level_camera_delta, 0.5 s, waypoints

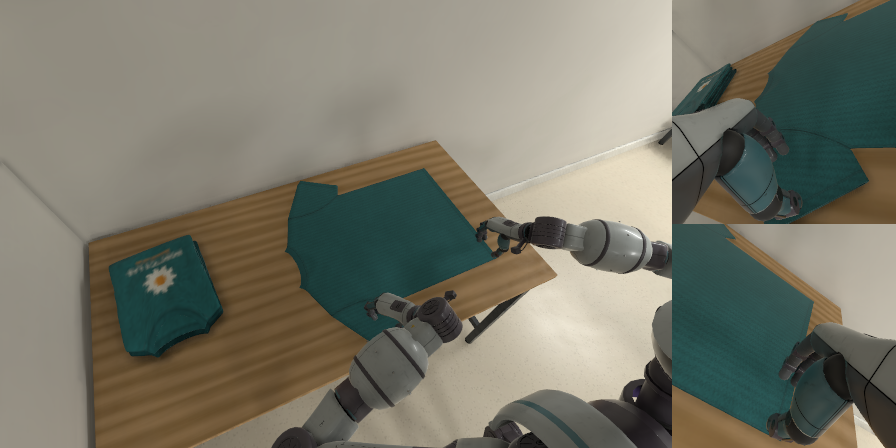R 575 1030 672, 0 100 0, -40 0 92, 51, tips 21 22 153, 30 94 155, 6 94 154. L 190 1027 395, -1 100 1, 83 1 -56, 55, tips 21 -20 153, 30 -96 155, 6 -96 155. Base. Camera 1080, 2 81 59, 100 -3 0

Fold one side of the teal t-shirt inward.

R500527501500500500499t500500500i500500500m500500500 L500526501500500500501t500500500i500500500m500500500
